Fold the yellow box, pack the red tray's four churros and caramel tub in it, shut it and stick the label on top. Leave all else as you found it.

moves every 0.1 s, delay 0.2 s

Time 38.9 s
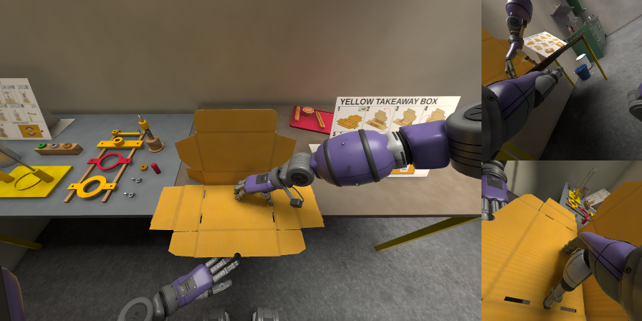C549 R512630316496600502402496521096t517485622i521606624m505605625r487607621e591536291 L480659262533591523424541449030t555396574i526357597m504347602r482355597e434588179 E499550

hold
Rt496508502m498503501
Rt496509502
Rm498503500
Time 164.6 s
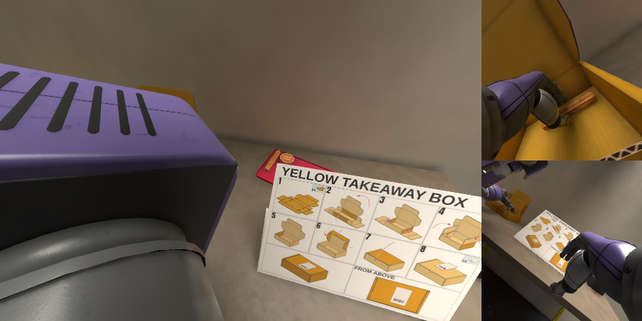C543 R569597192500579562499438579062t515508624i521585625m504586625r488586622e502586133 L439616380509593537476538411031t515477624i521431625m504431626r487431622e436600271 E559544

L496464470499504500500e484491484
L494466460499506500500e482489475
L501472460498509500500
L513480467496512502500
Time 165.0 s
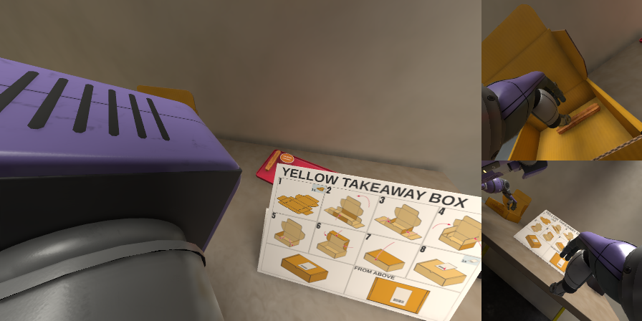C543 R569598192500579562500438579062t515508624i521585625m504586625r488586622e502586133 L438600368511593535470537412030t515476624i521431625m504431626r487431622e430596265 E559544

L524488477495515504500
L532495485494517504500
L536499490494518504500
L537500492494518504500e491494519
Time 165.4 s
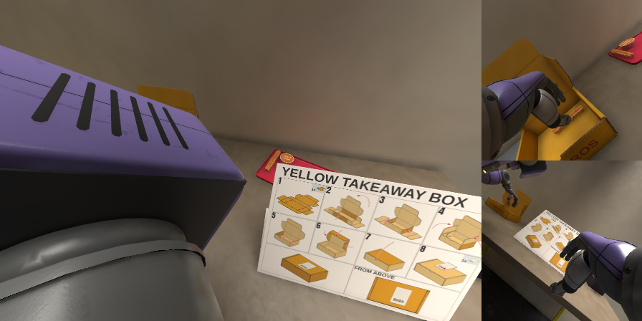C543 R569597192500579562499438579062t515508624i521585625m504586625r488586622e502586133 L447594357513596527451529418030t515476624i521431625m504431626r487431622e423591262 E559544

L537499492494518504500e492494523
L538499492494518505500e491493525
L538500491494518505500e493493527
L538500492494518504500
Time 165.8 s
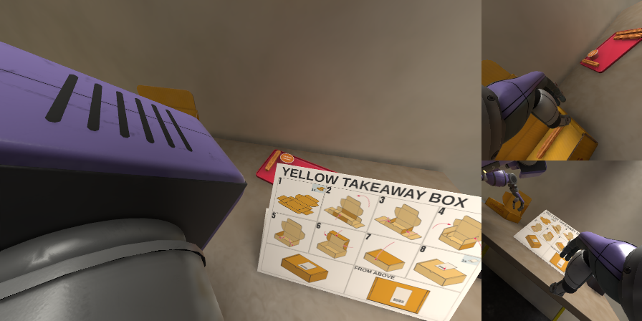C543 R569597192500579562499438579062t515508624i521585625m504586625r488586622e502586133 L463594352511598515429518432030t515476624i521431625m504431626r487431622e419588271 E559544

L541501493495517503500
L546502493496518502500
L550502495498518501500
L552503497499517499500
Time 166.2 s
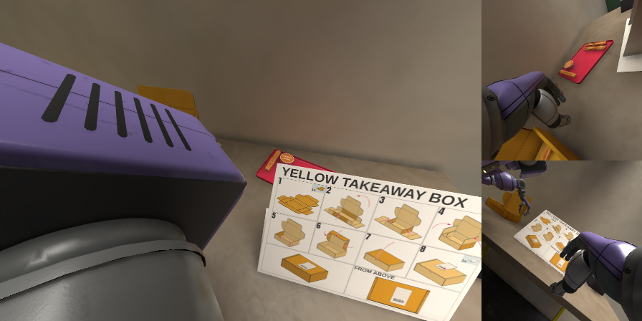C543 R569598192500579562499438579062t515508624i521585625m504586625r488586622e502586133 L481594348508600505412509453030t515476624i521431625m504431626r487431622e419586285 E559544

L554504497499516498500
L554505497499516497500
L553505498500515497500e524500533
L554505499500515497500e528500534
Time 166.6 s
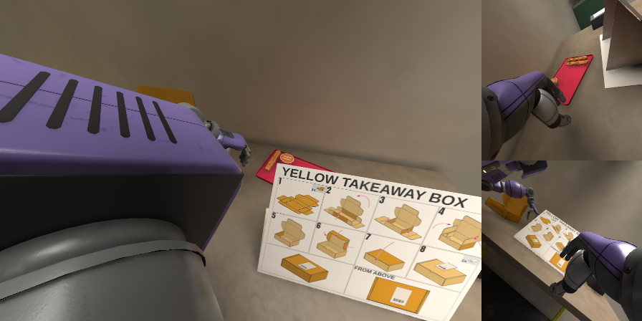C543 R569598192500579562499438579062t515508624i521585625m504586625r488586622e502586133 L504596346510600501403510476030t515476624i521431625m504431626r487431622e425584301 E559544

L554504499500515497500e530498533
L555505498500516497500
L554505498500516496500
L555505499500515496500
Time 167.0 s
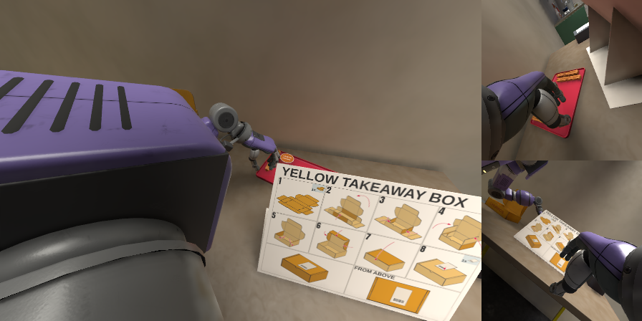C543 R569597192500579562499438579062t515508624i521585625m504586625r488586622e502586133 L527598345512599498401512499030t515476624i521431625m504431626r487431622e438583316 E559544

L555504499500515496500e548501521
L555504499501515496500e553502515
L556504498500516497500e557501511
L556504498500516497500
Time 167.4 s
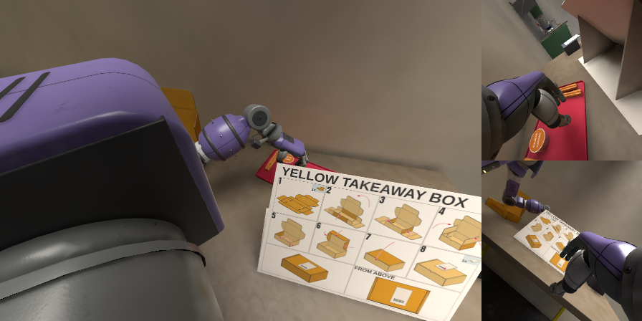C543 R569597192500579562500438579062t515508624i521585625m504586625r488586622e502586133 L551601344515599495404516522030t515476624i521431625m504431626r487431622e458582325 E559544

L557505498500516496500
L556505498500515496500
L548510498500513497500
L537520498501510498500
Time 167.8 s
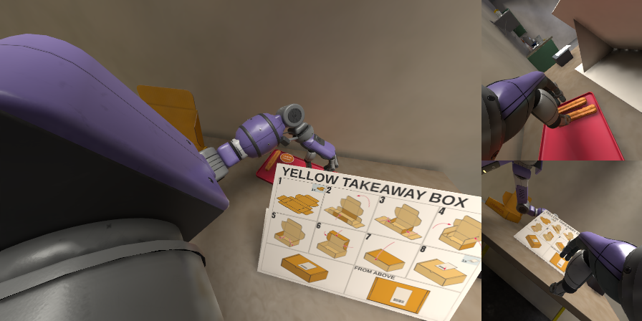C543 R569597192500579562499438579062t515508624i521585625m504586625r488586622e502586133 L574603343517598490412520544030t515476624i521431625m504431626r487431622e484579327 E559544

L524521498501506498500
L510511499
hold
L500500500500500500500
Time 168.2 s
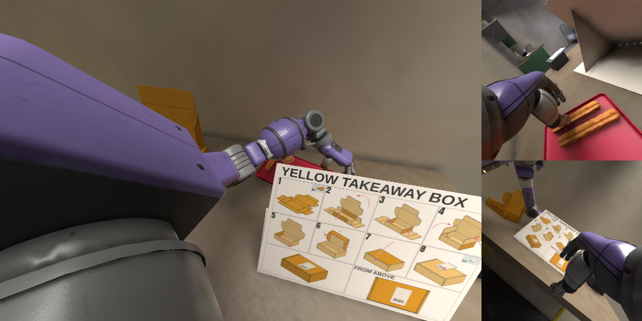C543 R569597192500579562500438579062t515508624i521585625m504586625r488586622e502586133 L585610342518598488418521553030t515476624i521431625m504431626r487431622e497577325 E559544

hold
hold
L501512498
L502523497
